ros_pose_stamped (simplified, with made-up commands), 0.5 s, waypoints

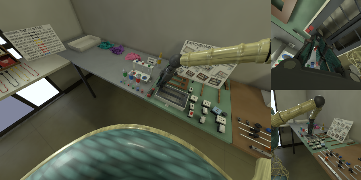R 661 -12 59, -4 23 -97, -98 -21 -1, 15. Base. Camera 122 23 603, 60 20 -77, 31 -95 0
pose: {position: {x: 0.6612, y: -0.0124, z: 0.0592}, orientation: {x: -0.773, y: 0.624, z: 0.088, w: 0.076}}
gripper: {position: 0.0145}
base: {forward: 0.0000, left: 0.0000, turn_left: 0.000}

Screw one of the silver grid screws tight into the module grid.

pose: {position: {x: 0.6612, y: -0.0282, z: 0.0692}, orientation: {x: -0.772, y: 0.625, z: 0.092, w: 0.076}}
gripper: {position: 0.0177}
